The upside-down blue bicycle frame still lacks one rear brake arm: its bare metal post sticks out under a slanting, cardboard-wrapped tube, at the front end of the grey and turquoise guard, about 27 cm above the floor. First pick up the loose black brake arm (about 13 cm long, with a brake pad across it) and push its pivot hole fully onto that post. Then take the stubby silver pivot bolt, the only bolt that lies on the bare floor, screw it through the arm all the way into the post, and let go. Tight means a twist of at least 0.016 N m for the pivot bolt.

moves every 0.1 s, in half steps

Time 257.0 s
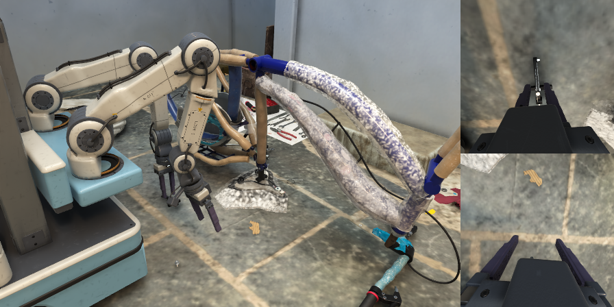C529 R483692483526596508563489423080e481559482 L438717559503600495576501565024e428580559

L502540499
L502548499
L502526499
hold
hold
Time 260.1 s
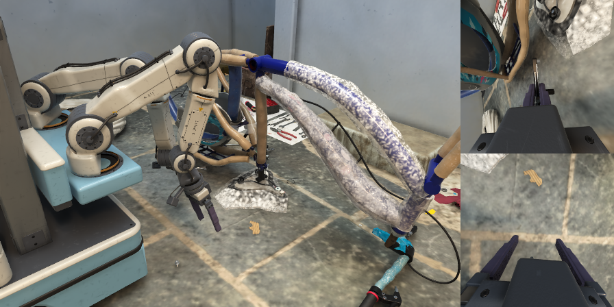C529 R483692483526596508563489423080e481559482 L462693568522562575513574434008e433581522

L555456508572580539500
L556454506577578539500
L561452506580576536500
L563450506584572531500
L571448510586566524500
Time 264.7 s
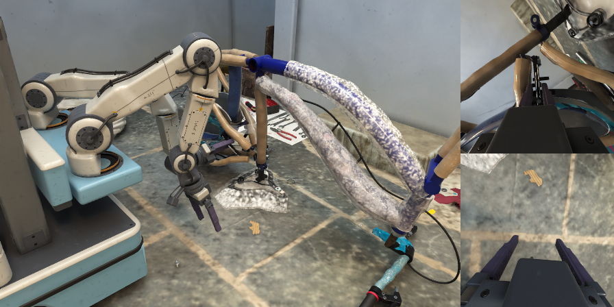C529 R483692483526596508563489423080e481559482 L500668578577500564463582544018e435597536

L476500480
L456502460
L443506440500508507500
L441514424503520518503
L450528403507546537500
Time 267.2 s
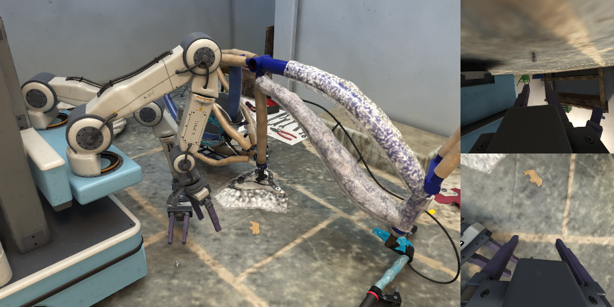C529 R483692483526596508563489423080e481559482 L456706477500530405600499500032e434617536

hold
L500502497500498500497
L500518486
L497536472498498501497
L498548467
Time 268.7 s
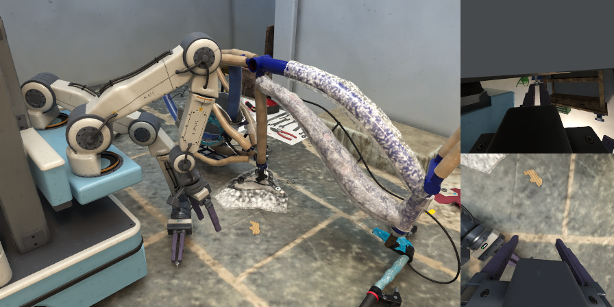C529 R483692483526596508563489423080e481559482 L456719471501529404600500501009e429632532

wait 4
L500472500501500504500
L501446504499496513500
L508424521493480532500
L511426543487460554500
L517440564478444570500
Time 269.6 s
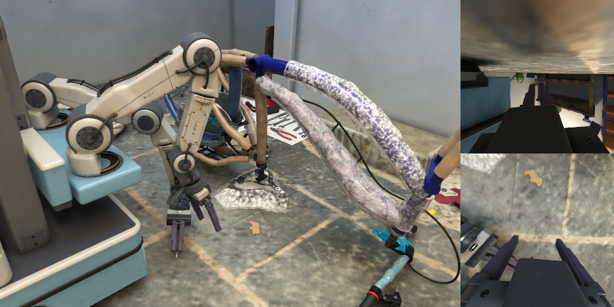C529 R483692483526596508563489423080e481559482 L457709474507527404598516511009e433621534

L522454575474434577500
L525466583469430581500
L526470587467428580500
L524470591463426578500
L523470594459426576500
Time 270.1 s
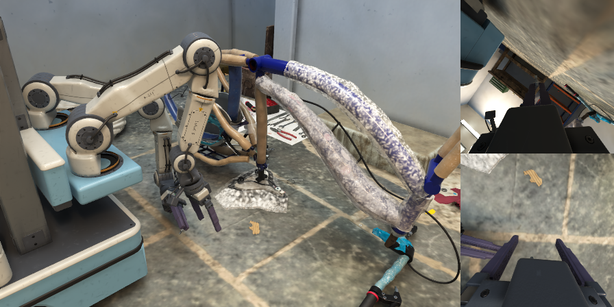C529 R483692483526596508563489423080e481559482 L462701491542520411556571543009e433614547

L525470600455424571500
L526470605451424569500
L525470610449422563500
L524468616446420558500
L524466623441418552500
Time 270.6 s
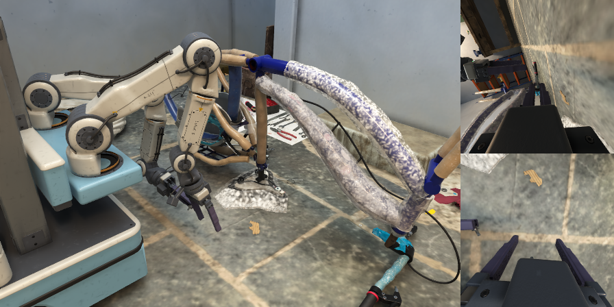C529 R483692483526596508563489423080e481559482 L467694514575523438490596525009e431607557

L523464629438416544500
L523462636436414534500
L524460643434412525500
L523458649433412513500
L521454650434414501500
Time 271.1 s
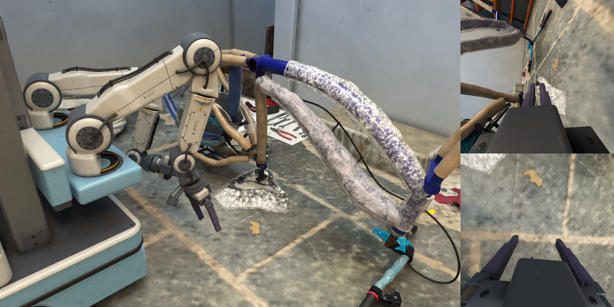C529 R483692483526596508563489423080e481559482 L472686544595526482469588463009e430599562

L519452651436418487500
L520450648441422476500
L525454637451432466500
L532460620462446461500
L541468599478462459500
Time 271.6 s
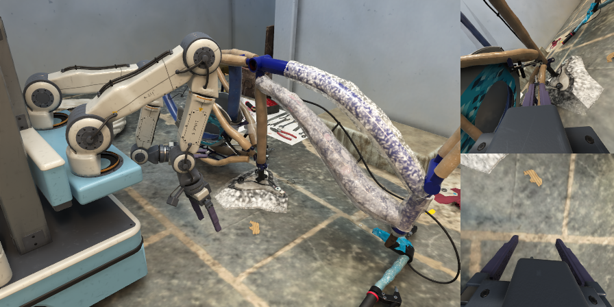C529 R483692483526596508563489423080e481559482 L477676574596511526513564424009e429597563

L551474582492476461500
L555482564503486466500
L552484549506492471500
L541486530506496481500
L529484513505498489500
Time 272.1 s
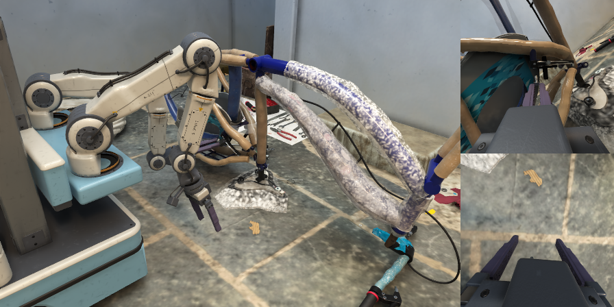C529 R483692483526596508563489423080e481559482 L488672588592488538537556426009e429606564

L517488503
L509494499500500497500
hold
hold
hold
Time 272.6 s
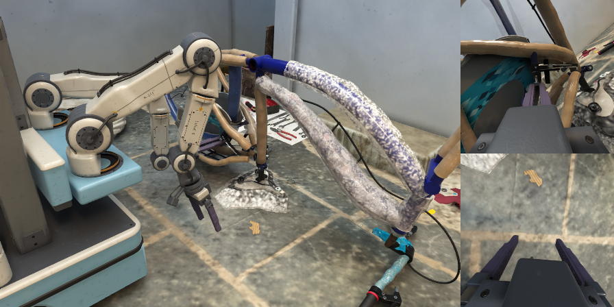C529 R483692483526596508563489423080e481559482 L490671588592486538539556427009e429606563

L500498500
L502496499
L502494496503500500500
L502494496
L502494496
L503494498
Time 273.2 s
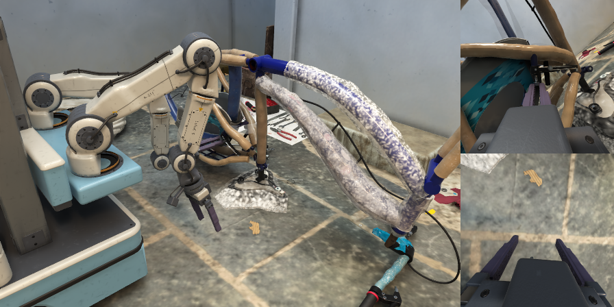C529 R483692483526596508563489423080e481559482 L490670588592486538539557427009e429605563

L503494498
hold
L500496497
L500496497
L502494496
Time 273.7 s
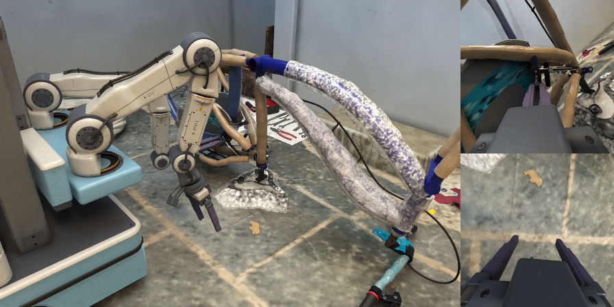C529 R483692483526596508563489423080e481559482 L490669587591486538539557428009e430604562

hold
L505492497500500497500
L500500500
hold
L500500500500502500500
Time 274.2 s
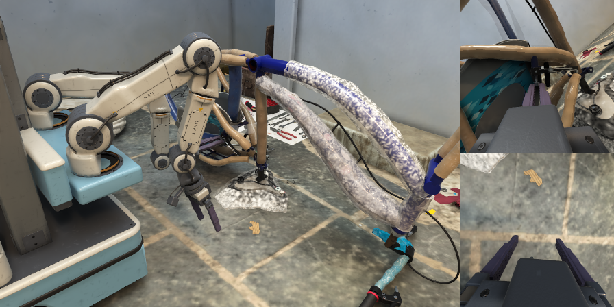C529 R483692483526596508563489423080e481559482 L490669587591486538539557428009e430605562

hold
hold
hold
L501500502500500497500
L501502502
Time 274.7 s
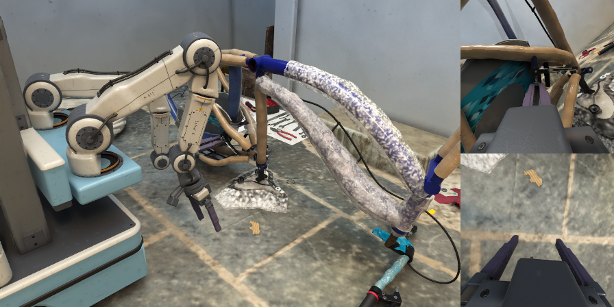C529 R483692483526596508563489423080e481559482 L490669587591486538539557427009e430605562

hold
L501500502
L502498499
hold
L500498497
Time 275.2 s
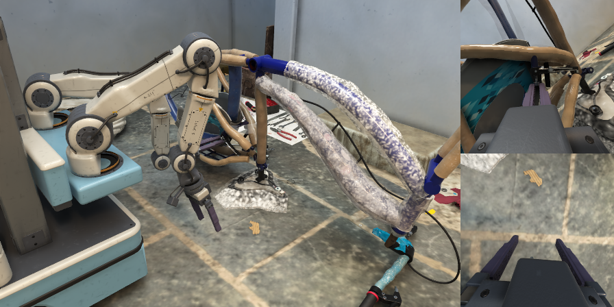C529 R483692483526596508563489423080e481559482 L491669587591485538539556427009e430605562

L503496498
hold
L503494498
L504492495
L505490494
L500500500500500500500
hold
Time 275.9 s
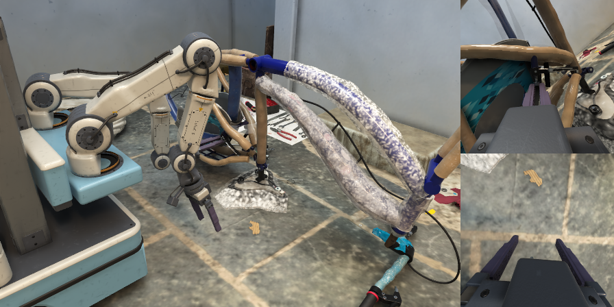C529 R483692483526596508563489423080e481559482 L490669587591486539539556427009e430604562

hold
hold
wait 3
L500500500500502497500
L499502498
hold
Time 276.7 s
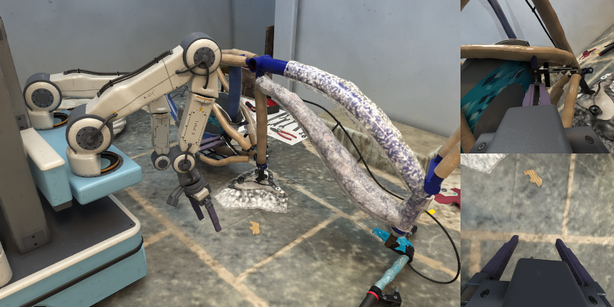C529 R483692483526596508563489423080e481559482 L491669587591485538539556427009e430605562

L499500498
L499496498
L502496499
L502496499
L503496498
L503494498
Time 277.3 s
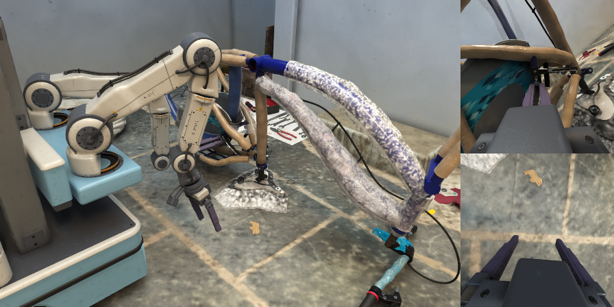C529 R483692483526596508563489423080e481559482 L490669587591485538539556427009e430605562

L503492498
L504490495500502500500
L500500500500500500500
hold
hold
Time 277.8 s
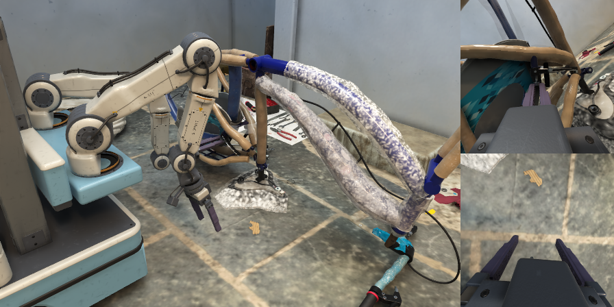C529 R483692483526596508563489423080e481559482 L490669587591486538539556427009e430605562

hold
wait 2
L500498500500502500500
L500500503
L499498506
hold
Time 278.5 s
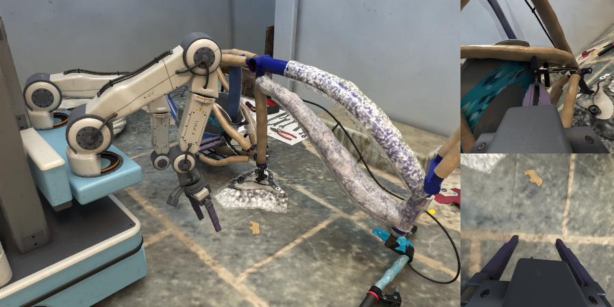C529 R483692483526596508563489423080e481559482 L490669587592485537539556427009e429605563

L500498503
L502498499
hold
L502496499
L503496498
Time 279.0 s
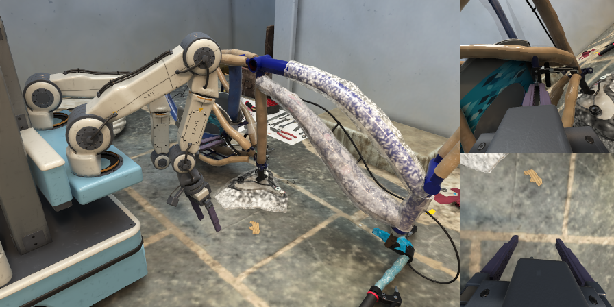C529 R483692483526596508563489423080e481559482 L490669588592486537539556427009e429605563

L502494496
L502492496
L504490495
L500500500500500500500
hold
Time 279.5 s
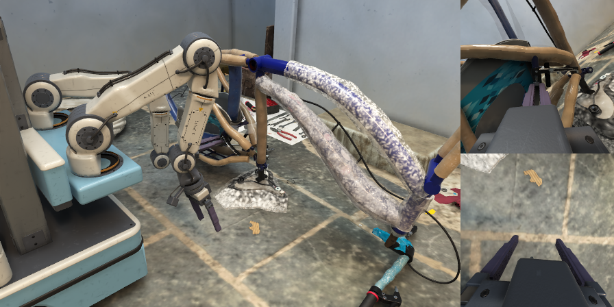C529 R483692483526596508563489423080e481559482 L490669587592487538539556427009e430604562

hold
hold
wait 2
L501500502502502499500
L498504504
L495508506
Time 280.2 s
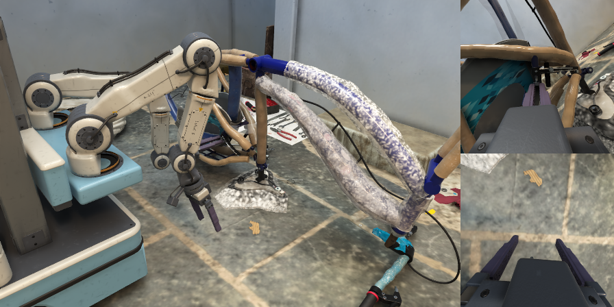C529 R483692483526596508563489423080e481559482 L490669588592486537538556427009e429605563

L490510510
hold
L495504503
hold
hold
hold
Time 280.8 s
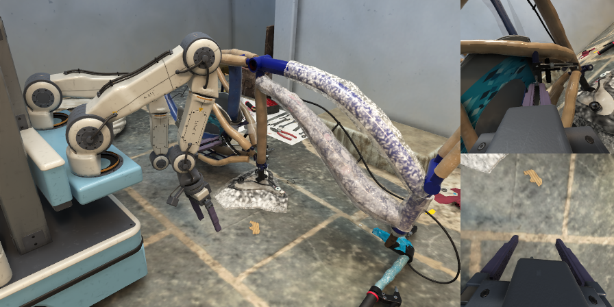C529 R483692483526596508563489423080e481559482 L489670589592486537538556427009e429606564

L500500500500500497500
L503500498504504492500
L504500495506508488500
L504496495
L504494495503504493500
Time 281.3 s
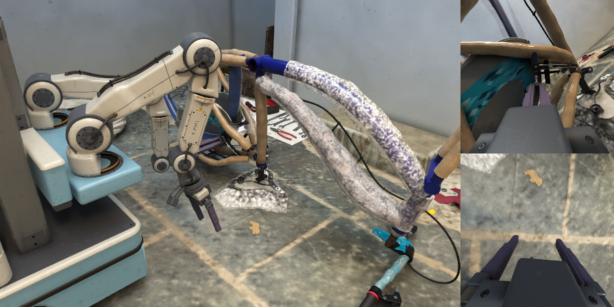C529 R483692483526596508563489423080e481559482 L490670588592480533539556427009e428610565

L504492495
L504494495
L502494496
hold
L502496499
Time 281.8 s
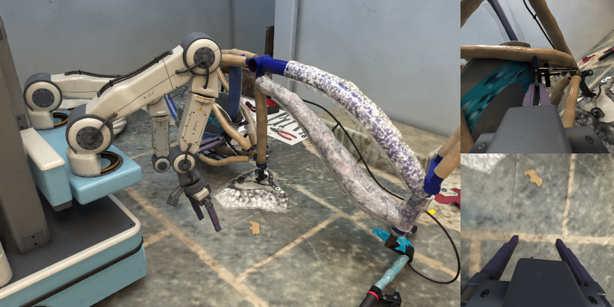C529 R483692483526596508563489423080e481559482 L490669587592479533539556427009e428609565

L502496499
hold
L502496499
hold
L503496498
